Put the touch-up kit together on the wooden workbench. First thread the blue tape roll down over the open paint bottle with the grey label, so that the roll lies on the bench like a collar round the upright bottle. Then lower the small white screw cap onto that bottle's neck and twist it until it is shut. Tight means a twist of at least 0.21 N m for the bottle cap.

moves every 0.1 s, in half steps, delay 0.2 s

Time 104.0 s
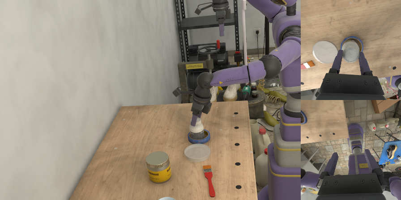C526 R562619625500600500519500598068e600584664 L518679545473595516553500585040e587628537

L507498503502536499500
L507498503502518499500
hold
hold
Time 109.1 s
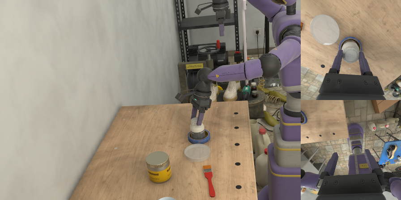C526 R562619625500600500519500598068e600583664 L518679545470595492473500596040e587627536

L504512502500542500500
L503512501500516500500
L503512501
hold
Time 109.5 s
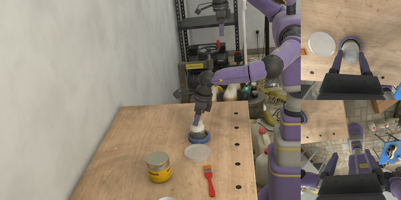C526 R562619625500600500519500598068e600583664 L518679545469595506519500598040e588628535

L503512501500504500500
L503516501500516500500
L503518501500530500500
L503518501500538500500
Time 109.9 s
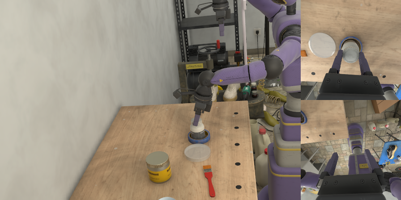C526 R562619625500600500519500598068e600583664 L518679545470595507522500598040e588628536

L503520501500540500500
L503522501499540498500
L503522501499538498500
L503522501499524498500
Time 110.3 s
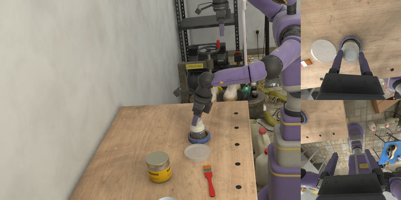C526 R562619626500600500519500598068e600583664 L518679546472595514545500589040e587629536

hold
hold
L503524501499506498500
L503524501499512498500
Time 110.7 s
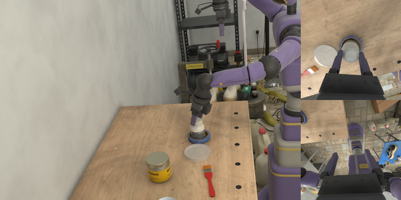C526 R562619626500600500519500598068e600583664 L518679546475595519560500580040e586629538

L503526501499520498500
L503526501499530498500
L504526502499534498500
L503526501499532498500
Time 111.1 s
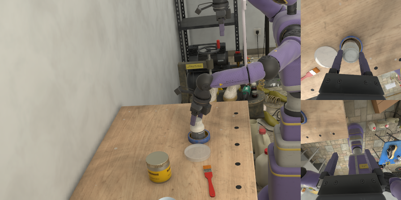C526 R562619626500600500519500598068e600583664 L518679546477595521567500574040e585630539

L503526501499520498500
hold
L503526501499504498500
hold
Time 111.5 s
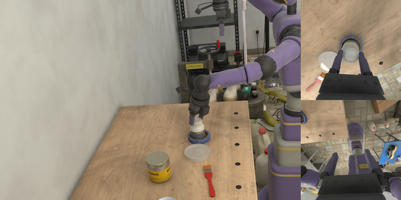C526 R562619626500600500519500598068e600583664 L519679546480595525579500562040e583630541

L503524501
L503514498500502500500
L505504497500500500518
L505502497
hold
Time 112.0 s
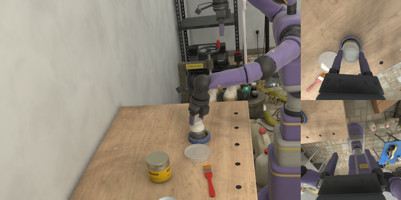C526 R562619626500600500519500598068e600584664 L518679546481595525579500561040e583630540

hold
hold
hold
L505494504
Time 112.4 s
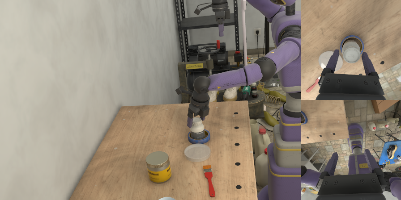C526 R561619625500600500519500598068e600583665 L518680545481595525579500561058e584630539

L505482504
L508466502500498500503
L523448502
L538434507500500500507
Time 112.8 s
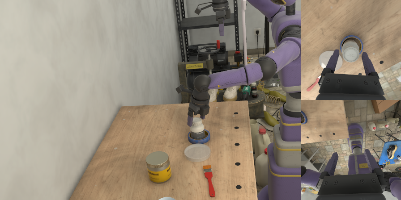C526 R561619625500600500519500598068e600583665 L518678545481595525579500561058e584630539

L546428506
L549430506
L542442506
L532456506
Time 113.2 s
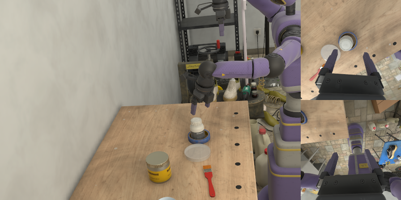C526 R562619625500600500519500598068e600583665 L525665546480595524579501562065e591625533

L519474504
hold
hold
hold
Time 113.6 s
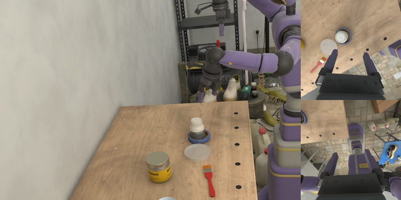C526 R561619625500600500519500598068e600583665 L531655546480595524579500562065e596623530

hold
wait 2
L502498503
hold
hold
